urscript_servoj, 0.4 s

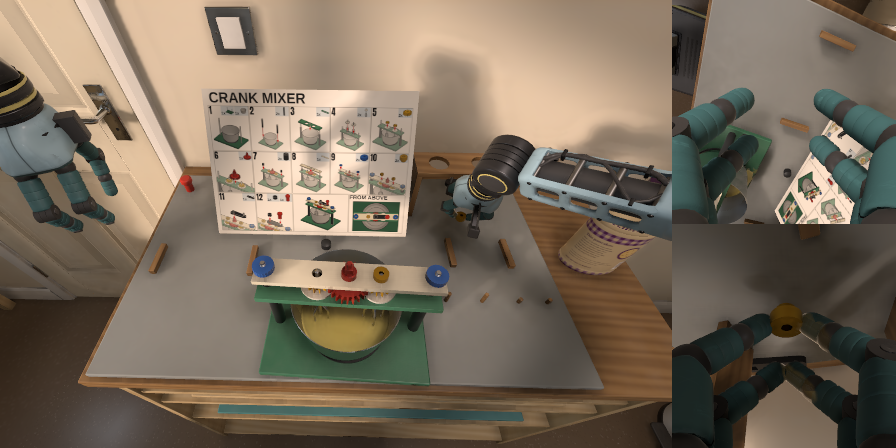R joints 87 50 -103 94 61 -63 -20, 597 -275 928, 44 -12 -89, 28 96 0, 15, tips 18 -14 131, 19 18 131, -19 7 128, -19 -5 127. L joints 96 72 -74 110 100 -109 -120, 419 323 1125, 0 0 -100, 94 34 0, 38, tips 19 27 131, 19 -27 131, -19 -27 131, -19 27 131. Torso joints 734. Base. Head 0 50. Camera 131 0 1430, 64 0 -77, 0 -100 0
servoj([1.5204, 0.8806, -1.7987, 1.6337, 1.0588, -1.0933, -0.3559]) # right
rq_move(220) # right
set_thumb([0.018, -0.014, 0.131]) # right
set_index([0.019, 0.018, 0.131]) # right
set_middle([-0.019, 0.007, 0.128]) # right
set_ring([-0.019, -0.005, 0.127]) # right
servoj([1.6780, 1.2555, -1.2991, 1.9285, 1.7405, -1.9027, -2.0872]) # left
rq_move(169) # left
set_thumb([0.019, 0.027, 0.131]) # left
set_index([0.019, -0.027, 0.131]) # left
set_middle([-0.019, -0.027, 0.131]) # left
set_ring([-0.019, 0.027, 0.131]) # left
set_torso([0.734])
set_base([0.000, 0.000, 0.0000])
set_head([0.0024, 0.8727])

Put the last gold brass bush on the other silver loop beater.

servoj([1.7093, 0.9027, -1.7400, 1.8509, 1.1815, -1.3368, -0.2789]) # right
rq_move(254) # right
set_thumb([0.018, -0.004, 0.127]) # right
set_index([0.019, 0.002, 0.125]) # right
set_middle([-0.019, 0.002, 0.126]) # right
set_ring([-0.019, 0.000, 0.125]) # right
servoj([1.6809, 1.2523, -1.2972, 1.9243, 1.7421, -1.9075, -2.0875]) # left
set_torso([0.732])
